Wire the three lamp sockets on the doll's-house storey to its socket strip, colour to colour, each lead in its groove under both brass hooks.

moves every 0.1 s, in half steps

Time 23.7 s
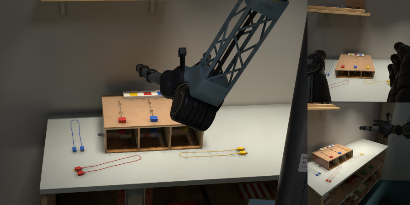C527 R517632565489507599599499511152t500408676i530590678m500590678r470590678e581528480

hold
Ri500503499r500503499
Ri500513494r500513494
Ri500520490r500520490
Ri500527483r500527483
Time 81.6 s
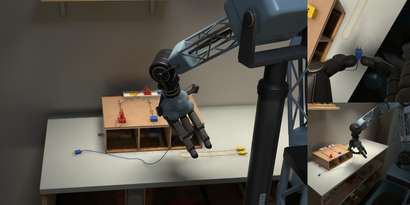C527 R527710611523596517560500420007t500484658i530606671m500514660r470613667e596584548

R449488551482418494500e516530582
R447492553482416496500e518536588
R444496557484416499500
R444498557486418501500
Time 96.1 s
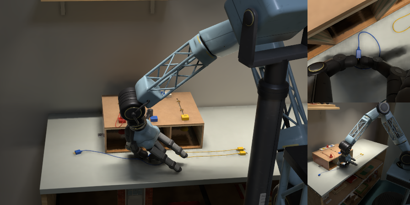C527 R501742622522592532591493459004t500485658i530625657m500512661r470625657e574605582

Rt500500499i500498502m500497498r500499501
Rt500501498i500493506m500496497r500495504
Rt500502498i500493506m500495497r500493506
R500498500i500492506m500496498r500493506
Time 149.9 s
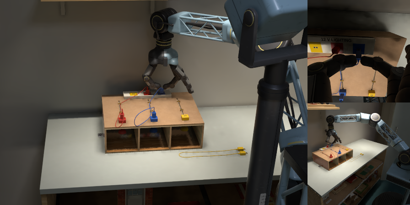C527 R512708692500600500599500513007t500484658i530610668m500514660r470610668e596635613

hold
hold
hold
R500500504504500500500
R499500506510500501500
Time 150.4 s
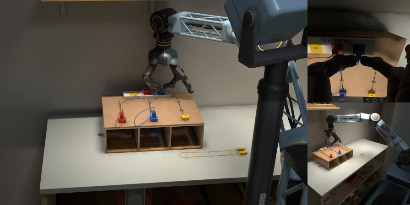C527 R512708692500600501599500513007t500484658i530610668m500514660r470610668e596634613

R499502506512500503500
R499502506512500503500
R499502508514500501500
R497502506514500501500
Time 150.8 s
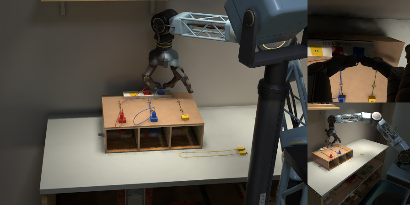C527 R512708694499600510599500513007t500483658i530610668m500513660r470610668e599631611

R499504506512500501500
R499504506512500501500
R499506506514500501500i500499500
R499506506512500503500i500498501r500498501
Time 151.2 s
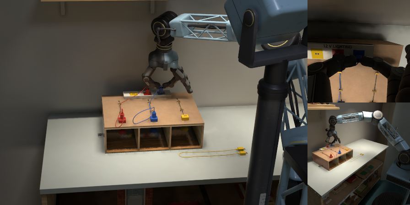C527 R511708695498598519599500513007t500483658i530609668m500513660r470610668e601628608

R500506504508500503500i500497502r500497502
R500508502t500503499r500497502
Ri500498502
hold
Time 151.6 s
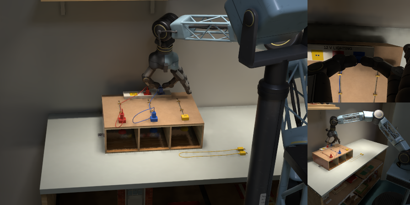C527 R511708696496597522599501513007t500483658i530607670m500514659r470607670e602627607

hold
R502508500i500501499m500495498r500501499
R502512500i500504497r500504498
R502514502i500505496r500505497
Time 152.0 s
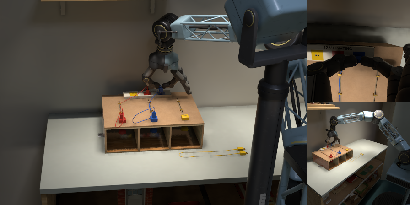C527 R511709696496597522599501513007t500483658i530607670m500514659r470608669e602627607

R502514502i500505497r500505497
R500516500i500504498
R502514500i500503498r500503498
R502516500
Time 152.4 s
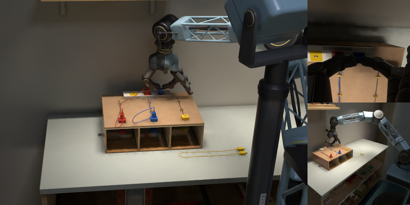C527 R511710696496597522599501513007t500484657i530613666m500514659r470613667e602627608

R500518500
R500518498
R500520498
R500522500
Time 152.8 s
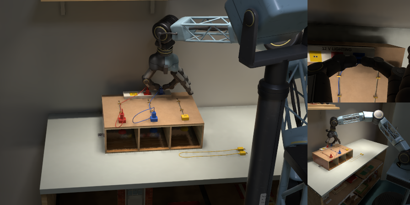C527 R511710696496597522599501513007t500484657i530614665m500514659r470614666e602627608

R500524500
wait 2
Rt500503500i500498501m500492498r500499501
Rt500504500i500497502m500491498r500497502
hold
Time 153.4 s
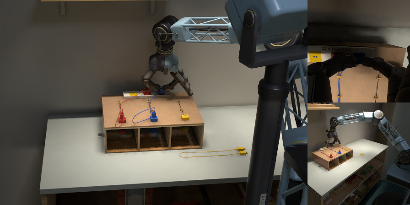C527 R511711696496597522599501513008t500484656i530612667m500515659r470612667e602627608

R500510500t500502500i500502499m500494498r500501499
R500498500t500497501i500509494m500500501r500509493
R500494500t500495502i500512491m500504501r500513490
R500488500t500496502i500509492m500503501
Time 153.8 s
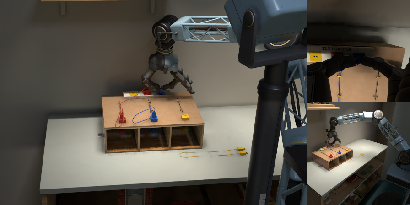C527 R511710696496597522599501513012t500481657i530622660m500517660r470621660e602627608

R500472498r500506495
R500454496i500503497r500502498
R501446488
R506454476500502498500
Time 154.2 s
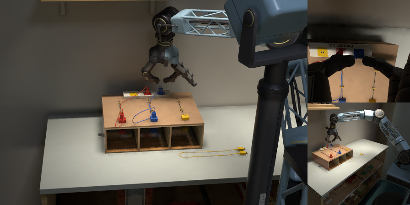C527 R511702695496597522599501513014t500480658i530621660m500518660r470624657e602625606

R526472454504516498500
R550490434508532499500i500505496
R574502419510546499500t500501500e532412411
R586506414510554497500i500503497
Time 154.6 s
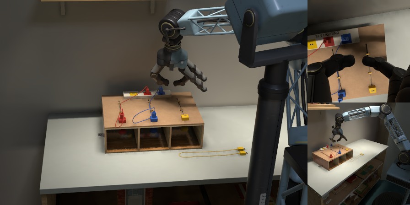C527 R523699681504596528599500488014t500480658i530625657m500518660r470625657e608611593

R597508413506562497500
R606512418502570496500
R612516424500574496500
R609516428498576496500
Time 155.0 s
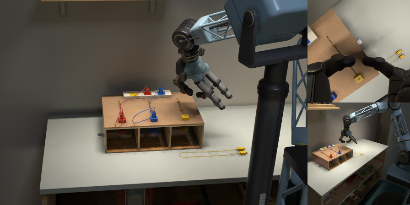C527 R545702665519595526582500443014t500481658i530625656m500518660r470625657e610596574

R607522432498574496500e489466443
R602532435497570494500e488474455
R590552436495566493500
R582572437494562495500
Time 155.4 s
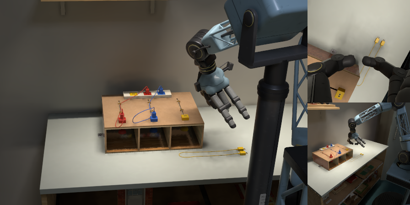C527 R566710651531594513545497411014t500481658i530625656m500518660r470625657e609590563

R569596444492556495500
R557608447490550495500
R538610461486536495500
R523602474486520495500
